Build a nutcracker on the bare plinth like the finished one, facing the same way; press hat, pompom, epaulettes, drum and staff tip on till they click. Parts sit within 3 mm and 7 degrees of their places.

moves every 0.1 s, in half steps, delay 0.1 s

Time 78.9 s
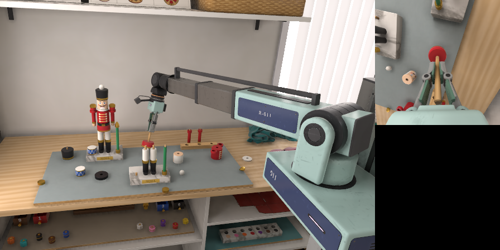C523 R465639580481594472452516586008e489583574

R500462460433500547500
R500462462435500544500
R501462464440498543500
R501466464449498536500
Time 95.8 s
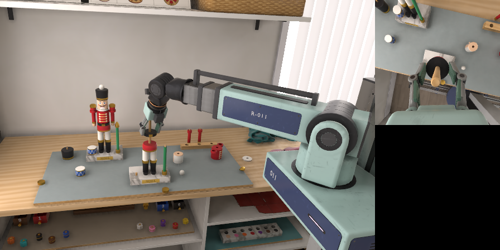C523 R470618523479590538588501548052e504565488

R500546500
R502526499
hold
hold
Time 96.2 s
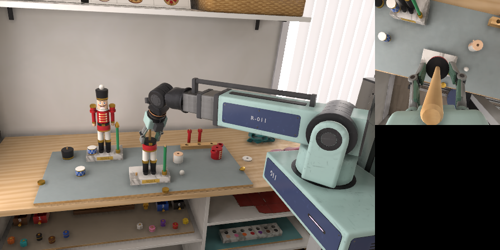C523 R470625523479590538588501548052e504572488

hold
hold
R500500500500500500510
hold
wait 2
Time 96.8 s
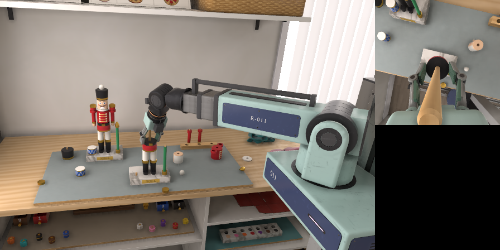C523 R470625523479590538588501548052e504573488

hold
hold
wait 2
R500490500
R500476500
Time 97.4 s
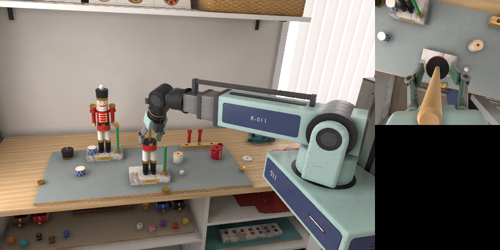C523 R470625523479590538588501548062e504573488

R500448500
R500422500
R500388500
R500366500
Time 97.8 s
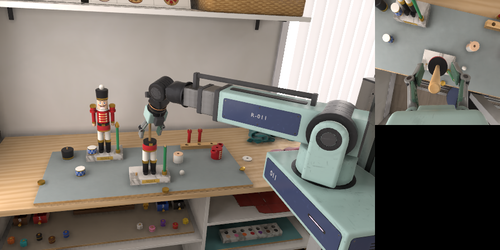C523 R470617523479590538588501548062e504568488

R500356500
R501360502500500500505
R509382508499502498500
R522410516497504499500
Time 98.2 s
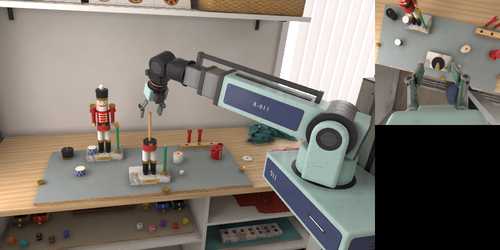C523 R471595523479590538588501548062e504550488

R541448529497506499500
R562482543497508499500
R584520559497510499500
R600552568495514497500
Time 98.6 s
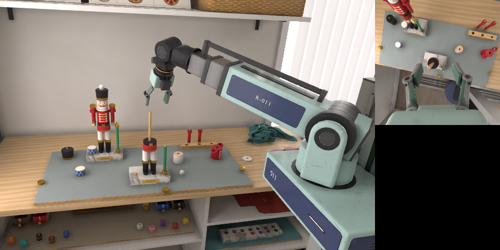C523 R477587528480591537589501545067e507541492

R613574577492518496500
R619584581492520496500
R623588582492522496500
R623590582492524496500
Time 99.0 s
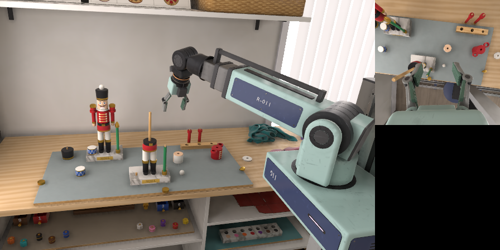C523 R494598540485592535593501537067e519548501

R623592582491524497500
R623592582491524497500
R624592584491524497500
R623592582491524497500
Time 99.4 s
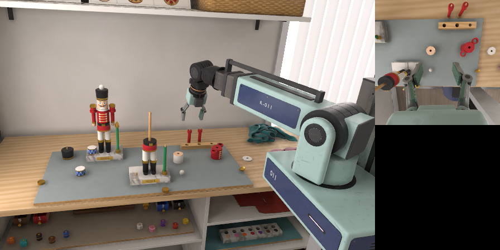C523 R513613553491594532597501525067e532559513

R623594582492524496500
R620598579492522496500
R608602572492520496500
R591606561493516498500
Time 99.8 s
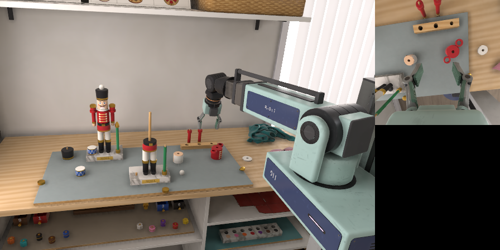C523 R533628566496596528599501512067e545570526

R567600545496514499500
R545590529497510499500
R524570515
R513550506499504498500
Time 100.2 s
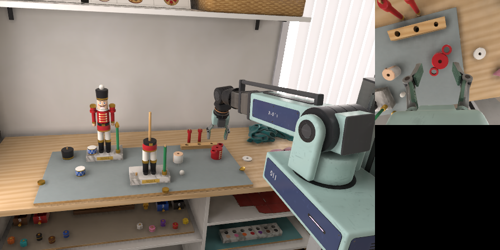C523 R543643573498597526600501505067e553583535

R505530503
hold
hold
hold
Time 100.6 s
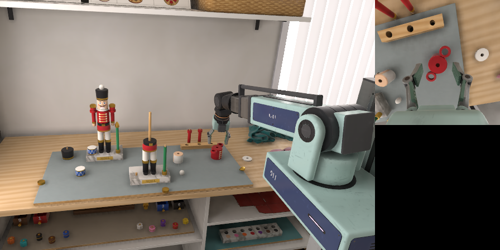C523 R544648574499597526600500504067e554588536

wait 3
R499508498
R499520498
R499536498
R500548500
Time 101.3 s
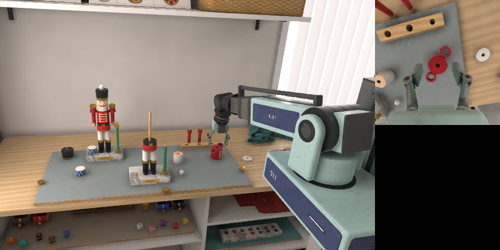C523 R544650573499597526600500504067e554589536

R500548500
R502540499
hold
hold
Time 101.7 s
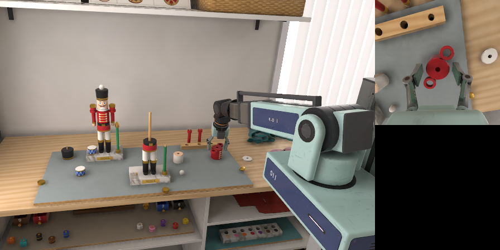C523 R544657573499597526600500504067e554595536

R500504500
hold
R500502500500500500460
R500500500500500500460
R500500500500500500460
